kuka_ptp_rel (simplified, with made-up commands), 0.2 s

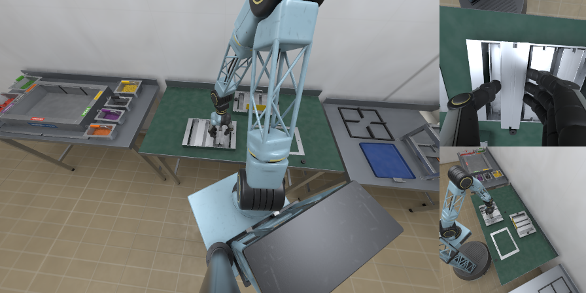R joints 29 27 20 134 -18 24 -53, 500 -79 78, -4 4 -100, 51 86 1, 46, tips 0 -35 176, 30 34 178, 0 33 178, -30 33 178. Torso joints 551. Base. Camera 1 173 836, 46 -23 -86, -44 -90 0

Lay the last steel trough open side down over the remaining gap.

PTP_REL {A1 -1.07, A2 0.32, A3 -1.39, A4 0.67, A5 -0.92, A6 -2.07, A7 1.23}
GRIP(30.1)
